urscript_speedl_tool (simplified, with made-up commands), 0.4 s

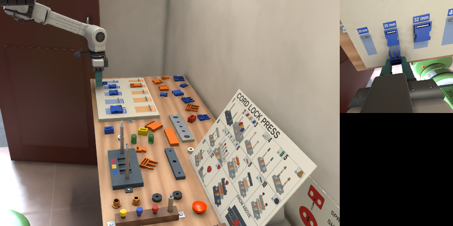R -301 633 1456, 0 100 -1, 24 -1 -97, 30. Base. Camera 681, 3 47 88, 100 -6 0

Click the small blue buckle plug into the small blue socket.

speedl(in_tool([0.001, -0.001, 0.005, 0.00, 0.00, 0.00]), a=5)
rq_move(201)
set_base([0.000, 0.000, 0.000])
